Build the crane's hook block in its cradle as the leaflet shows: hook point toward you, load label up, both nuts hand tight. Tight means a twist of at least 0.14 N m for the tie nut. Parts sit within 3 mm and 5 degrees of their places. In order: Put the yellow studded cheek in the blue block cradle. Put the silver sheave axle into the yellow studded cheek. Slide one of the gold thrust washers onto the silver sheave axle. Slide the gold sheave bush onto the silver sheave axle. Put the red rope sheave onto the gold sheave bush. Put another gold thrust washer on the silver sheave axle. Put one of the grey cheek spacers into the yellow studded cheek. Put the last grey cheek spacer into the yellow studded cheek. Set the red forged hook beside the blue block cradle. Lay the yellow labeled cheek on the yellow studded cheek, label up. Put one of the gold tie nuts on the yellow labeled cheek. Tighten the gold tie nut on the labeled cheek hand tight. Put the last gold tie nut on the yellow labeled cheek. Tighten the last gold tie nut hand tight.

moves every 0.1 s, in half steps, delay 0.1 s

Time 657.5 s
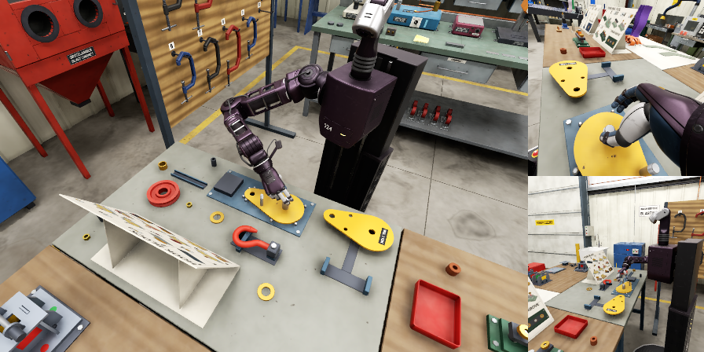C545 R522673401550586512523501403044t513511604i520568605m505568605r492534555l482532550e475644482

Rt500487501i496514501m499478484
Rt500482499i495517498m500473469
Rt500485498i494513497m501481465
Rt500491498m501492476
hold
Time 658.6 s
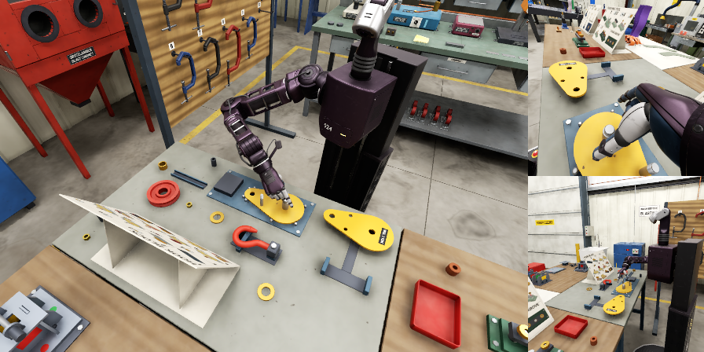C545 R519673401550586511520501402055t513493604i512585605m505536562r492534555l482532550e475643483

R413492494499538512500t500508494i500494494
R411492493500546515500t500504494i500498495
R411494493500550515500t500503500i500497499
R411498493500550515500t500509500i501490498m500500498r500500498l500501499
R408502492503550516500t500500498i500501500m500501500r500500501l500501500
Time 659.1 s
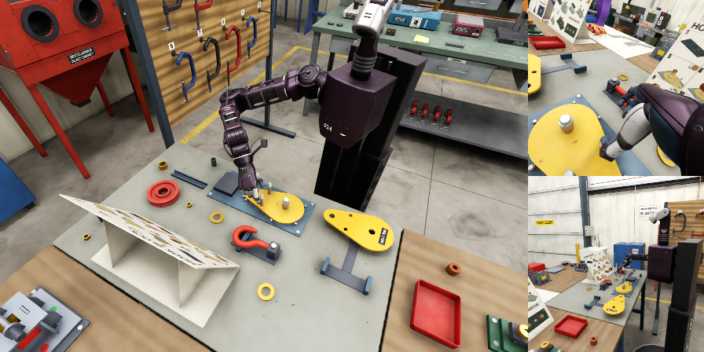C545 R496671399541591494484501401036t513505598i513572597m505536562r492534555l482532550e474638491

R410508491505550515500m500500501r500500501l500500501
R414516491505550515500m500500501
R416528490507550515500
R421536491509548514500
R432540492507538510500
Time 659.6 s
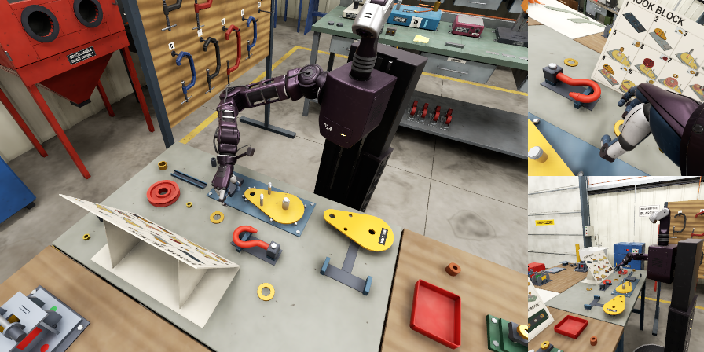C545 R473675397525596484443501418038t513505596i513574597m505537562r492534556l482533550e474639490

R448538493503526507500
R465530496503516505500
R479518499
R491510500
R497504499
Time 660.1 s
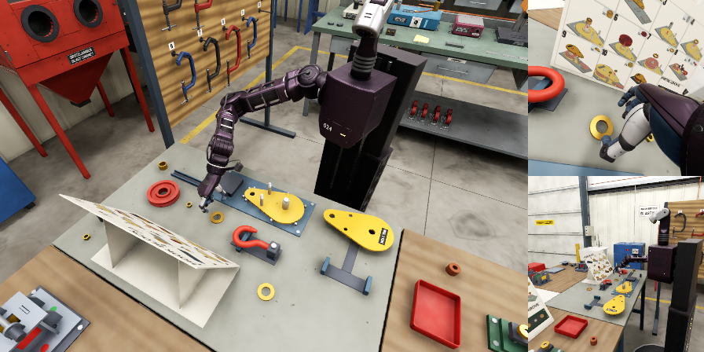C545 R461683396517597483430500429038t513505596i513574597m505537562r492534556l482533550e475642488

hold
hold
hold
R505514496
R506532493
R507540492
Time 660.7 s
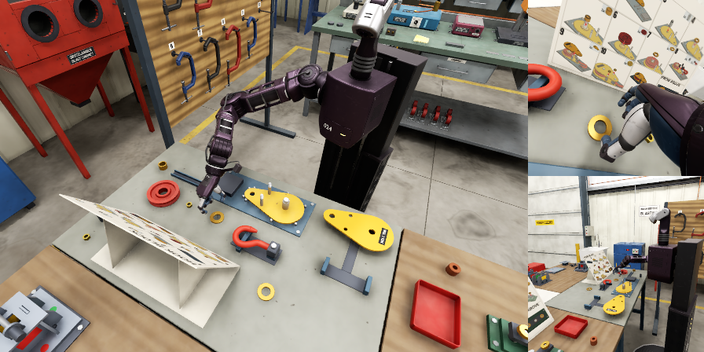C545 R461685395517597483430500428038t513505596i513574597m505537562r492534556l482533550e475643487

R509538491
R508538494e505512491
R508538494
R506528495
R505516497
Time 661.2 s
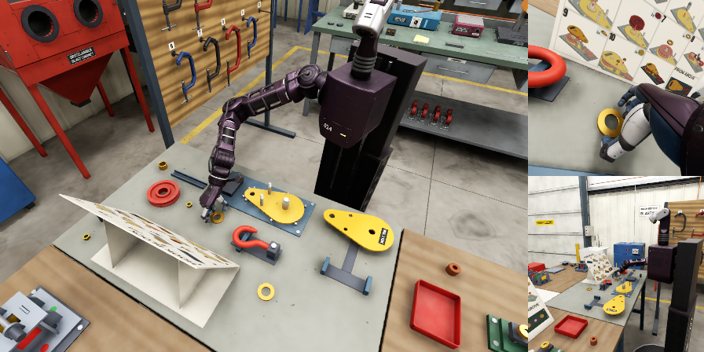C545 R463696393517597483430500428038t513505596i513574597m505537562r492534556l482533550e477647485

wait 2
R502506499
hold
Rt500503498i500495495
R502508499t500505496
R500508500t500505496i500495496
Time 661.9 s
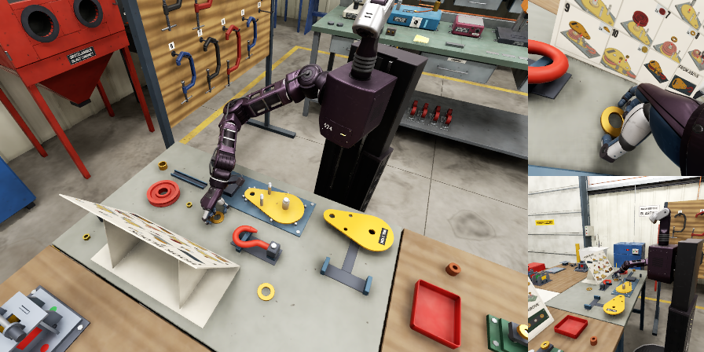C545 R463697393518597483430500428032t513508592i513569592m505537562r492534556l482533550e477647485

R501506502t500505498i501496499
R501504502t500504499i501495500
Rt499501500i500498500
Rt499503500i500496499m500500499r500500499l500500499
Rt499504500i500495499m500500497r500500497l500500498
Rt499505499i501494499
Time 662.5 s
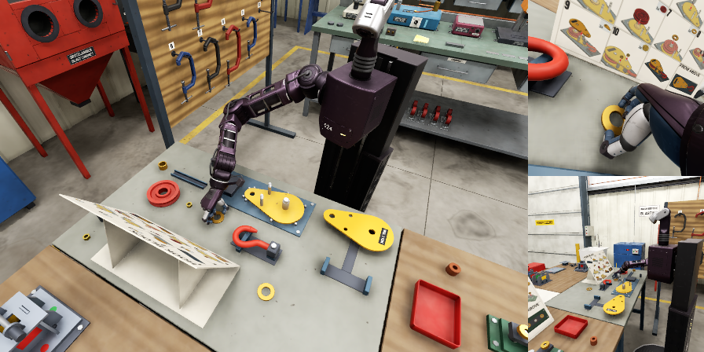C545 R463697393517597483430500428028t514511591i513567591m505537562r492534555l482533550e477648485

R500494500m500500497r500500497l501500498
R500486500m500500497l501500498
R500482500
R502478499t500504499i501493498m500500498r500501498l500500498
R504470498
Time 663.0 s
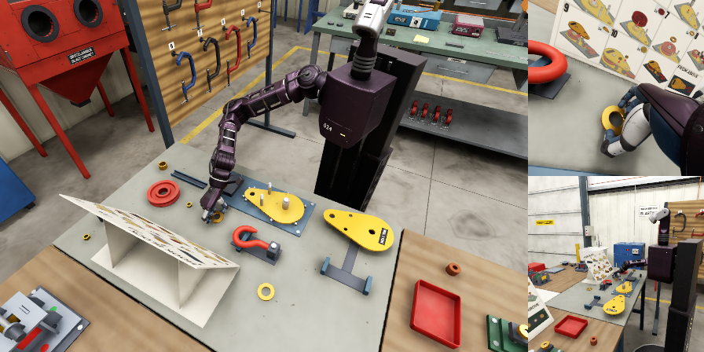C545 R462694393517597483430500429027t513512591i513567592m505537557r492534551l483533546e477646485

R504462498t500505499i501492498m500500498r500500498l500500498
R502466499m500500498r500500498l500501498
R503476501
R503486501502500499500m500501498r500501498
hold
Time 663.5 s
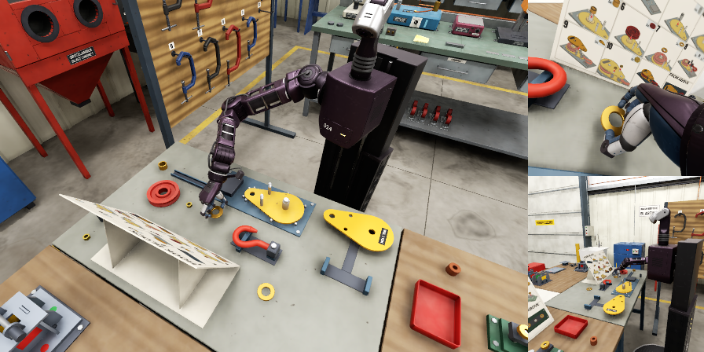C545 R463688393517597483430500429027t514512591i513567592m505537555r492534549l482534544e476644485

hold
R502498499
Rm500500499r499501499l500501499
hold
R504494500
R512474501500496500500
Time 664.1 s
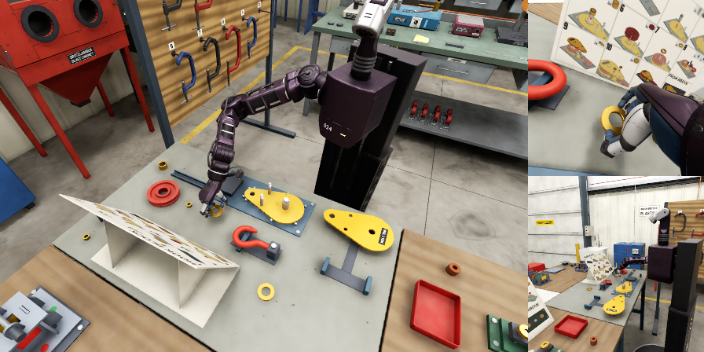C545 R463687393518597484430501429028t514512591i513567592m505538552r491536547l482535543e475644485

R521452501498490501500
R537436505498480501500
R554432508500468500500
R570442509500460500500
R582460510501456497500
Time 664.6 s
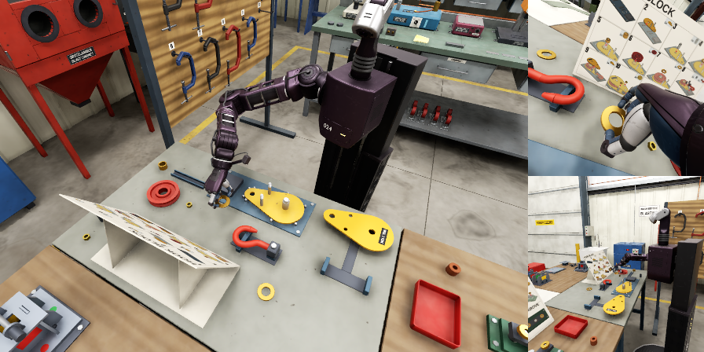C545 R473673395520597487446500416028t514512591i513567592m505538552r491536547l482535543e473638488

R589478512501456497500
R592488513499456498500e498490505
R594496513499456498500
R594498513501456497500
R596502513501456497500
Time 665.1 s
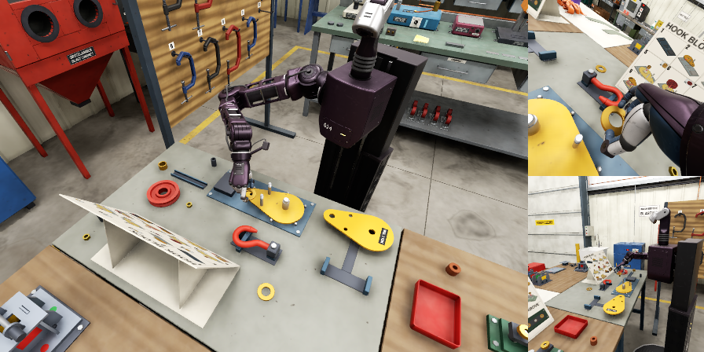C545 R496670399525597496482500402028t514512591i513567592m505538552r491536547l482535543e473636488

R595504511501456497500t501506498i500493498
R594510512501456497500
R589518512501460497500
R573526510499470498500
R558530506499480498500
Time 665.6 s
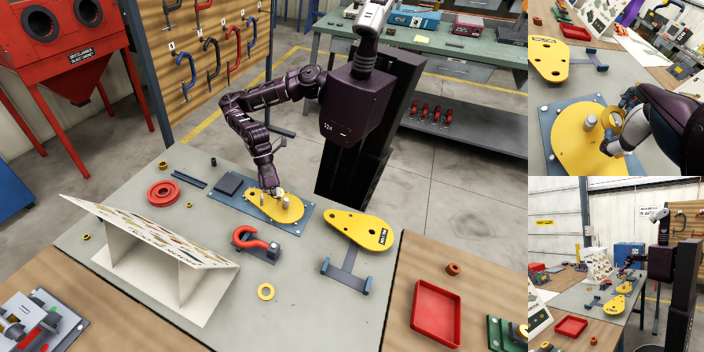C545 R518674402526596505517500402027t515513591i513567592m505538552r491536547l482535543e474641483

R537526505500488500500
R523520502
R512510501
R504504500
hold
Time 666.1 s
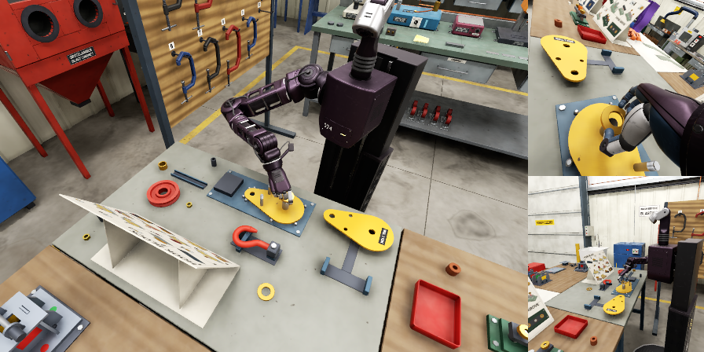C545 R524678403526596506523500403027t515513591i513567592m505538552r491536547l482535543e475644481

hold
hold
R502500499497500503500
R500504500495500509500t498505499i501492498
R501514502
R503522501
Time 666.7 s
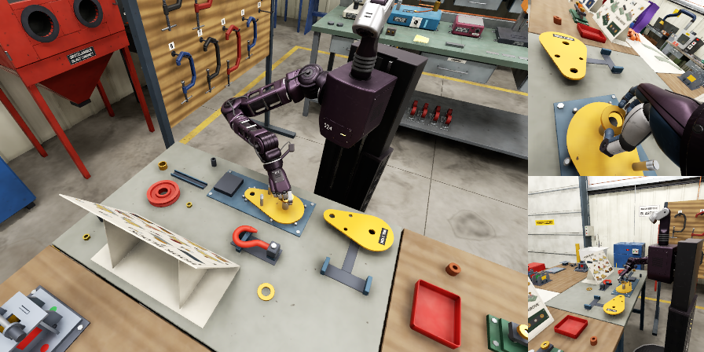C545 R523679403522597504523499403027t514512591i513567592m505538552r491536547l482535543e476645482

R502520499498502501500
R502512499
R502508499500500500500
R502508499
R502508499
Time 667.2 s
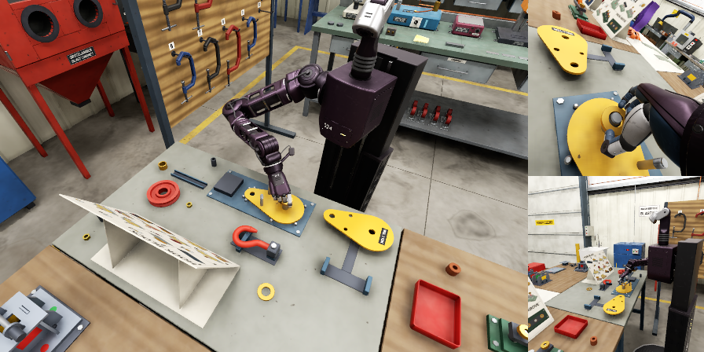C545 R523683403522597504522498402028t513512591i513567591m505538552r491536547l482535543e477646483

R502506499
R503506501
R502502499
hold
hold
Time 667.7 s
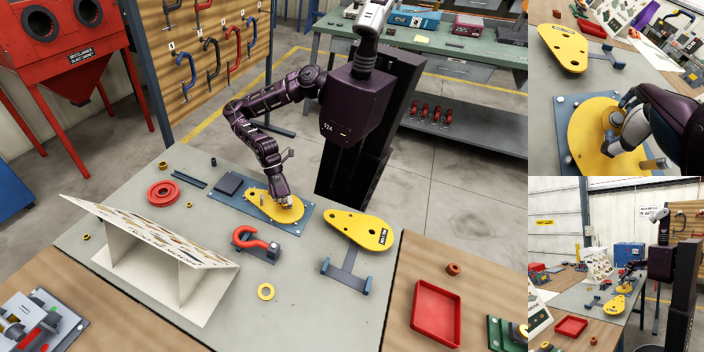C545 R523684403522597504522499402028t513512591i513566591m505538552r491536547l482535543e477647483

hold
hold
hold
R500500500
hold
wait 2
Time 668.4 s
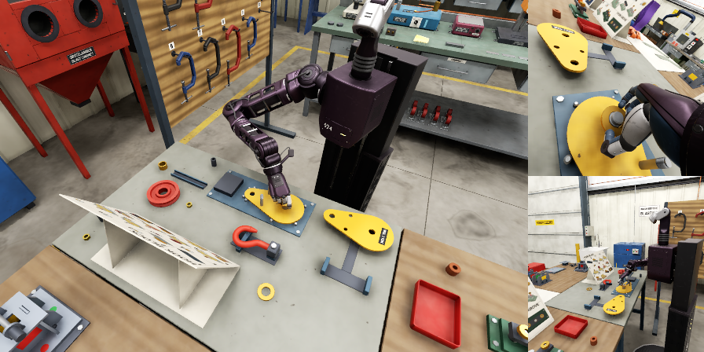C545 R523684403522597504522498402028t513512591i513566591m505538552r491536547l482535543e477647483

R502506499t501506498i501493499
R503514501
R503512501
R502506499
hold
hold
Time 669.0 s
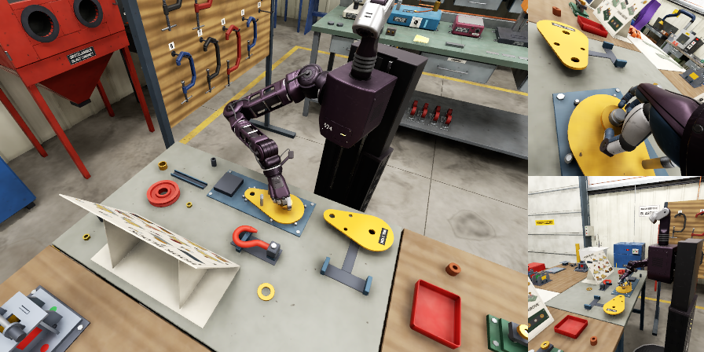C545 R523687403522597504522499402027t515513591i513567592m505538552r491536547l482535543e477648483

hold
Rt499502499i500496499
Rt499500500i500499500
Rt500498500i500502500
Rt501495502i500505502
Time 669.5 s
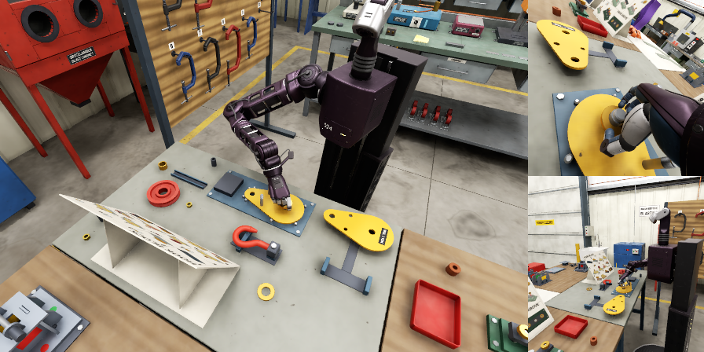C545 R523687403522597504522499402028t514512591i513567592m505538552r491536547l482535543e478648483

Rt500492506i500509506m500499503r500500501l500500501
Rt499493506i500506506m500500505r500499503l500499503
Rm500499505r500497504l501498504
Rt499498501i500500501m500500504r500499505l501499504
Rt499499500m500500504l500500503
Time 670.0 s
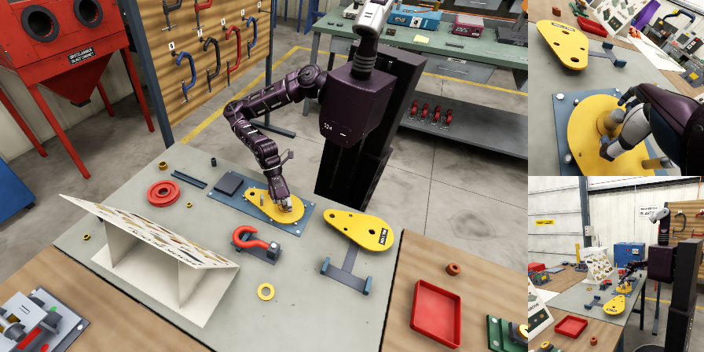C545 R523686403522597503522498402040t514504597i513576599m505537557r491534551l482533547e477648483

Rm500500504r500500503l500500502
R503498501m500500505r500500502
R503490501m500500506r500500502l500500501
R502476499m500501506
R502462499
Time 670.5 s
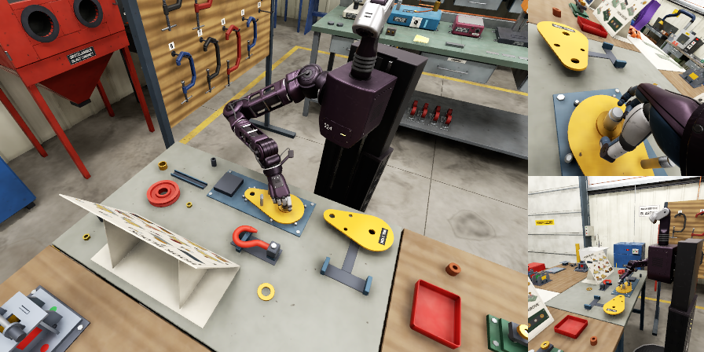C545 R523684403522597504522499402041t513503597i513576599m505537565r491534555l482533549e477647483

R502452499m500500501l501500501
R502448499m500499497
R502454499
R502464499m500500497
R504478498
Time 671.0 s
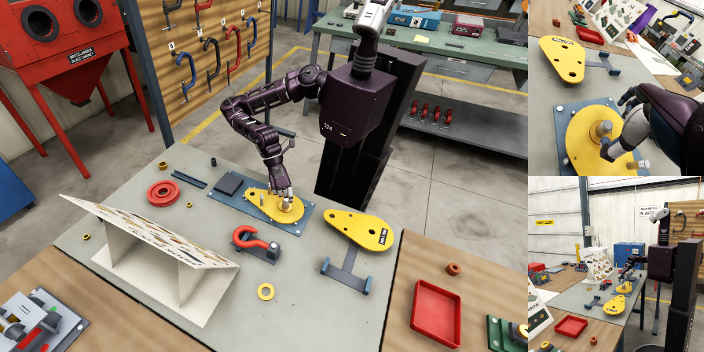C545 R523672403522597503522498402041t513503597i513576599m505537563r491534555l482533550e475642481

hold
hold
R502498499
hold
hold
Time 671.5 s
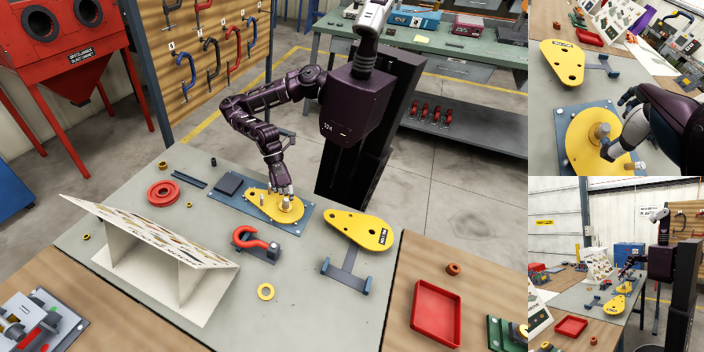C545 R523671403522597504522499402041t513503597i513576599m505537562r491534555l482533550e474641481

hold
Rt500500501i500501501m500500501
Rt500497504i501504504m499500510
Rt500492506i504509506m499509527
Rt501489505i505511504m499533538
Rt502492502i505508501m501550530
Rt500495500i504503500m501539514
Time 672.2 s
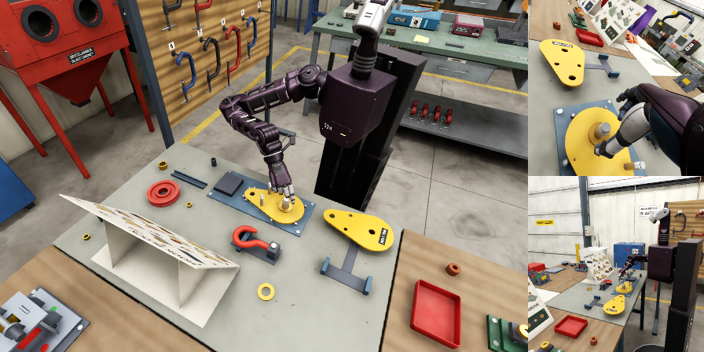C545 R523671403522597504522499402073t514492604i518589604m504567604r491534555l482533550e474641481

Rm501523502
hold
hold
R481494511500502500500t499516501i500488501m500489499
R455488523500504500500e490470549
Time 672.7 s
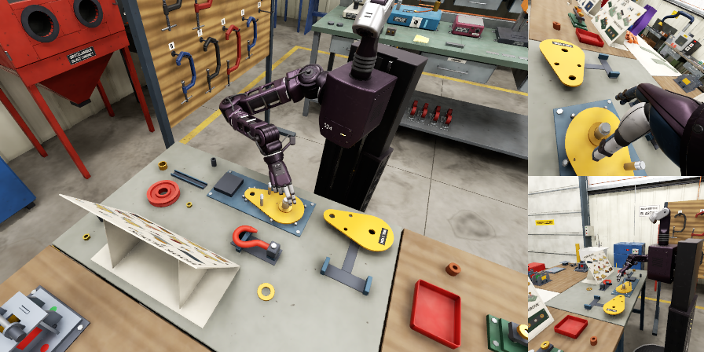C545 R522671403522597504522499402079t513494604i520585605m505586606r491534555l482533550e474640482

R425488539501514497500t500513500i500488500m500489500
R407494547502524495500t501500500i500501500m500499500
R395498555501536493500t501514499i499492500m500490499r500500499l500500499
R390500558500542491500t500503500i500496500m500495500r500499500l500499500
R390500558500546491500m500495501
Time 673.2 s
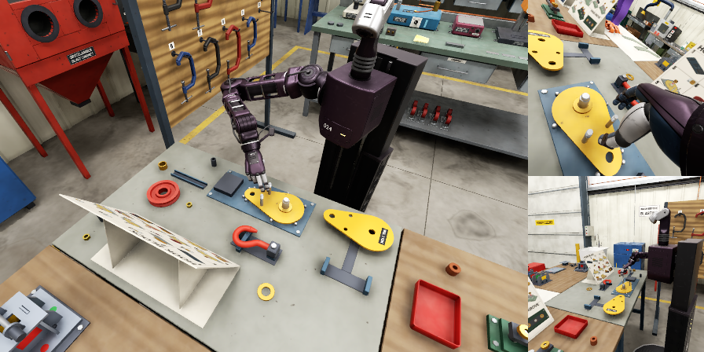C545 R498669416528596498498498400047t513512604i520572606m505571605r491534555l482533550e475631506

R389500556500548491500i500499500m500499501r500500501
R387500557498548490500
R388500558498548490500i500499500
R390500558498550490500l500501500
R390500558496550491500
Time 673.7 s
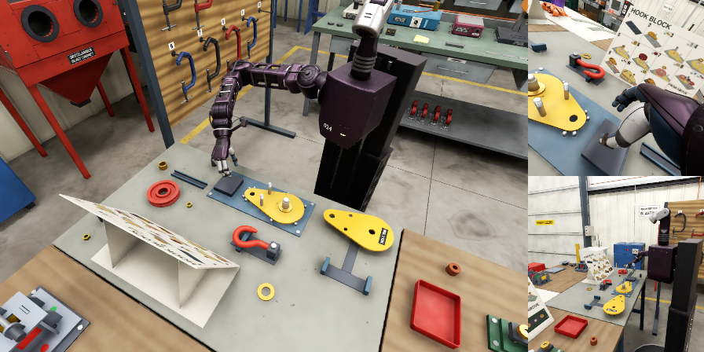C545 R469669430533593483456499410050t513508605i520571606m505570606r492534556l482532550e482622523

R390502558497548493500
R389500560495548494500
R391500559495548494500
R390500558493550494500
R390500558493550494500
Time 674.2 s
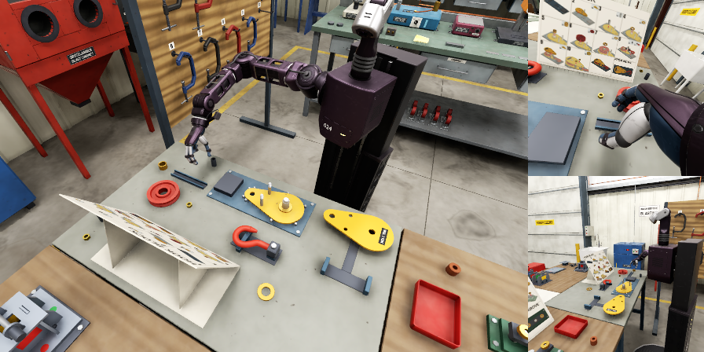C545 R440669445528589465422499437050t513508604i520571606m505570606r491534556l482533550e485618528

R392502557493550494500
R394502556491548495500
R394502556492546497500
R397508554493542499500
R409516547495534498500e480522465
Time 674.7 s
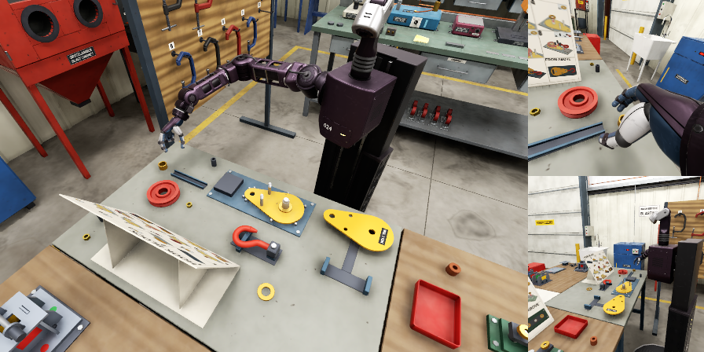C545 R411670460514585449404500474050t513508604i520571606m505570606r491534556l482533550e483621525

R430528535496524500500
R452538520498512501500
R476538509501506502500
R492528502
R502516499
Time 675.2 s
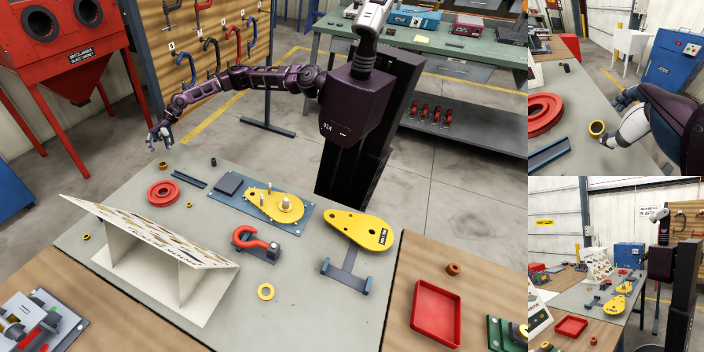C545 R399678466508584446401500485050t513508604i520571606m505570606r491534556l482533550e480627517

R504506498
R503500497500500500500
hold
hold
hold
hold
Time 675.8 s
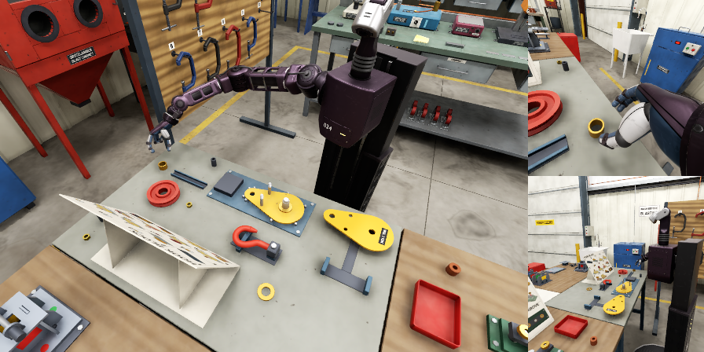C545 R399679466508584446401500485050t513508604i520571606m505570606r491534556l482533550e480627517

hold
hold
R504498498
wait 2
R500504491
R497512484
R497522479
R502526481
R505530482
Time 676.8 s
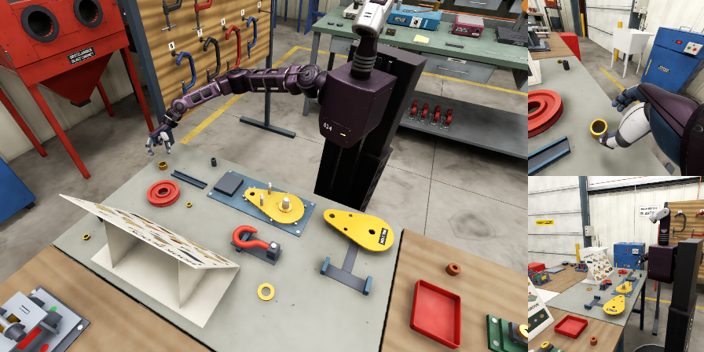C545 R398682463508584446401500485050t513508604i520571606m505570606r491534556l482533550e479630514

R505530482
R504532480
R505532482
R506524484
R505512491
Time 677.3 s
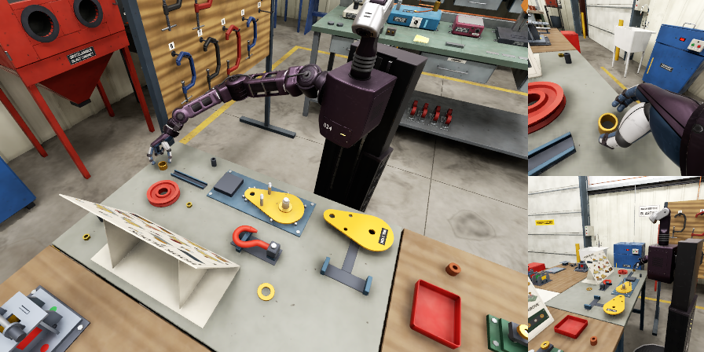C545 R399691459508584446401500485050t513508604i520571606m505570606r491534556l482533550e478635510

R503504497
hold
hold
R504498498
Rt500505500i500495500m500495500
hold
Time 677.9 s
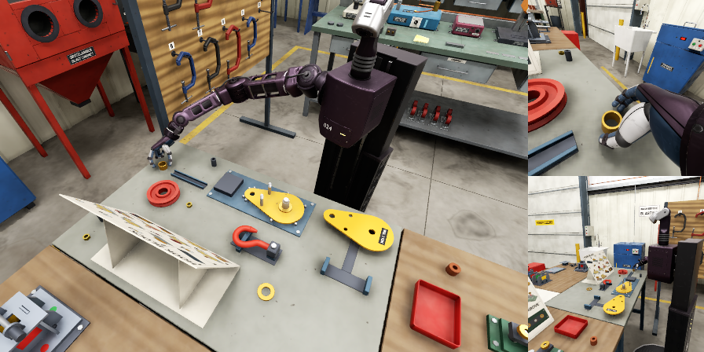C545 R399692458508584446401500485045t513510605i520568606m505568606r491534556l482533550e478635509

Rt500505500i500495500m500494500
Rt500504500i500495500m500494500
Rt500504500i500495500m500494500
Rt500504500i500494500m500494500
Rt500504500i500494500m500494500
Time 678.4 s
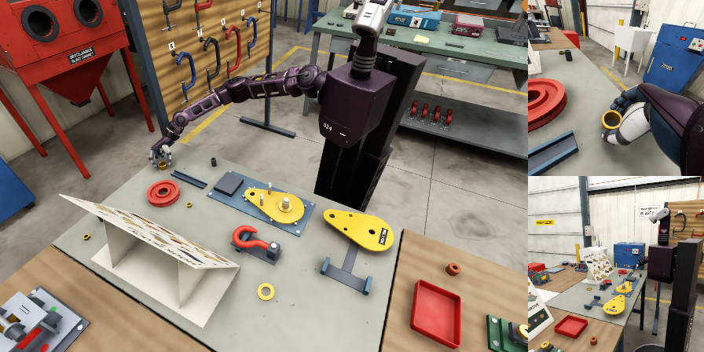C545 R399692458508584446401500485031t513516605i520560606m505559606r491534556l482533550e478635509

Rt500499500i500494500m500499500
Ri500494500m500499499
Rt500505499i500498499m500496498
Rt500513498i499497499m500493498r500500498l500500498
Rt501514498
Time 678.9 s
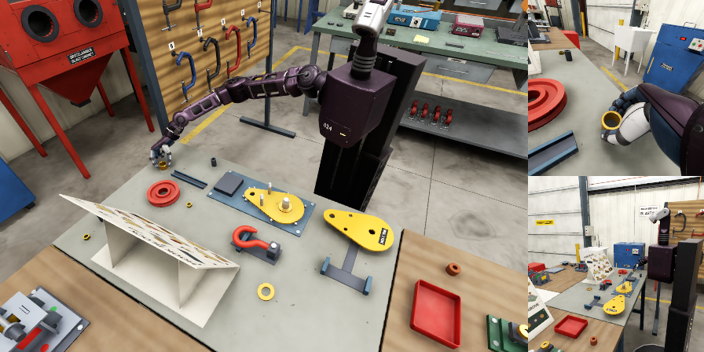C545 R399692458508584446401500485029t513515604i520557605m505557605r491534555l482533550e478635509

Rt501514497i499495498m500494498r500500497l501500498
R502492499t501514497i500494498m500493497l501501498
R502484499r500500498
R504468498m500492498r500500498l500500498
R504456498r500500498l500500498
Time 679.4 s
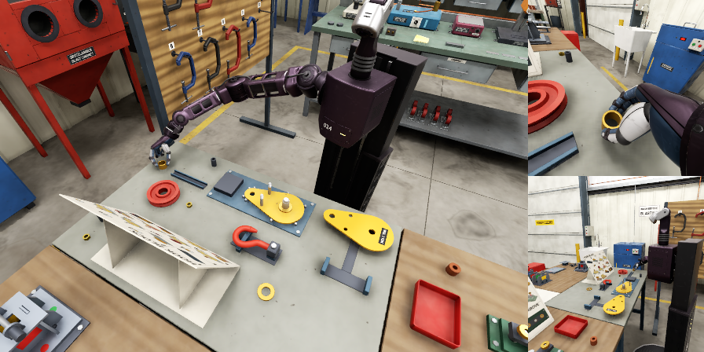C545 R399689458508584446401500485028t513517604i520557605m505558605r492534552l482534546e478634510

R504458498
R502468499t501515497i499494499m499491497r500500498l500500498
R502482499t501517496i499493498m499490496r500500498
R502490499t501519496i498492498r500501498l500501498
Rm500490496
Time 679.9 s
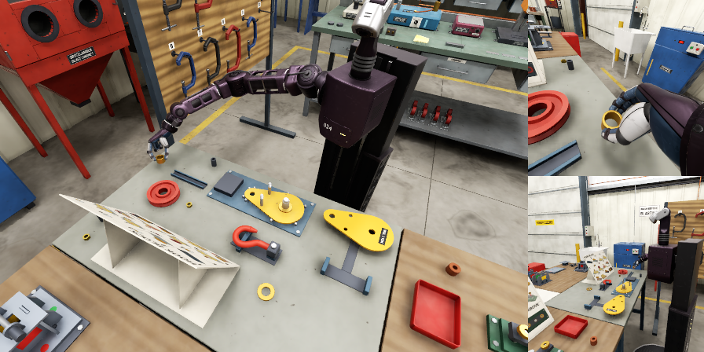C545 R399683458508584446401500485027t513517604i520556605m505557605r492534549l482534544e478630512

Rr500501499
Rt501519495r500501499
hold
R505494497
R518476492500498500500
R535454486500496500500
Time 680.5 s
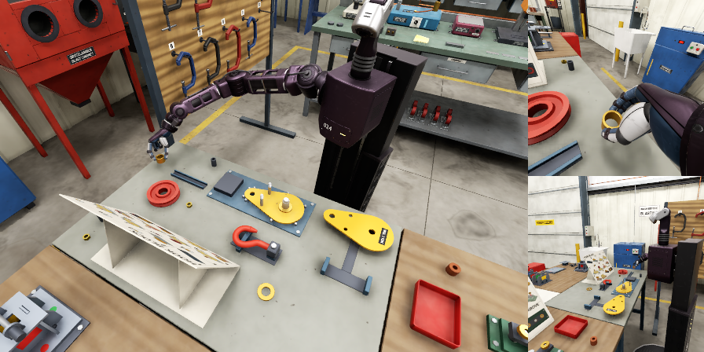C545 R400681457508584446401500485027t513517605i519557605m505557605r492535547l482535543e478629514

R555436477500486500500
R572434469502476499500
R585442460502466499500
R593458454502462499500
R599476452500458500500
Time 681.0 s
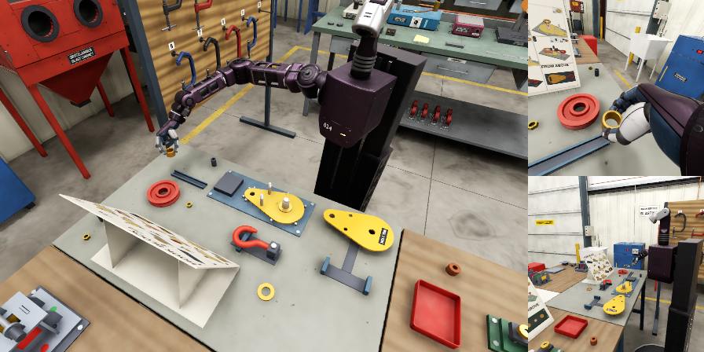C545 R418667449519585450406500465027t513517604i519557605m505557605r492535547l482535543e482621523

R603488450500454500500
R603496450502454499500
R603498450502454499500
R603498450501454502500
R604498449500454500500e494502492
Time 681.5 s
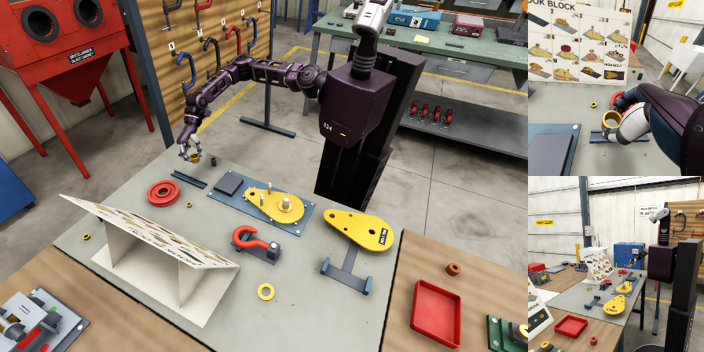C545 R445666437536586462427500431027t513517604i519557605m505557605r492535547l482535543e483620525

R604498449500456500500e491506486
R602498448500456500500e488512479
R602500448501456502500e485518472
R603500450501456502500e483518468
R604498449500456500500
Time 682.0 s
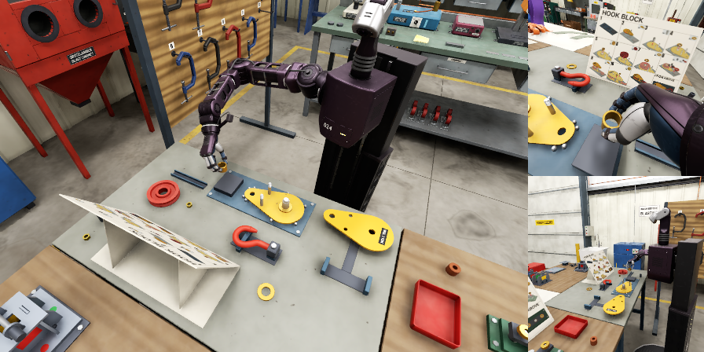C545 R471666425546586479458500409027t513517604i519557605m505557605r492535547l482535543e480623519

R604498449500454500500
R603498450501456502500
R603498450501456502500
R603500450501458502500
R603506452500458500500
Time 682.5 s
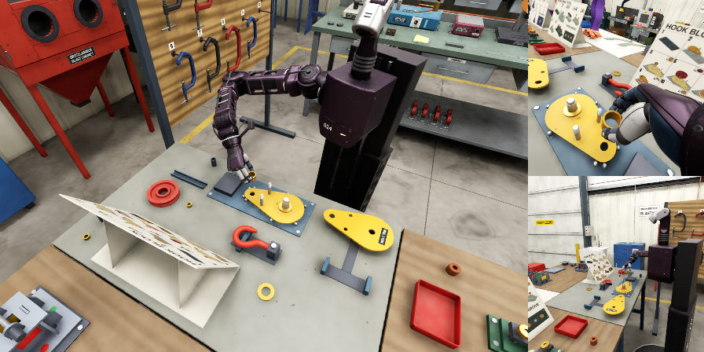C545 R497666413549587499497500400027t513517604i519557605m505557605r492535547l482535543e474630503

R602512453500462500500
R594520456500468500500e493528419
R582526462500478500500
R567528469498488501500
R546524481498494501500
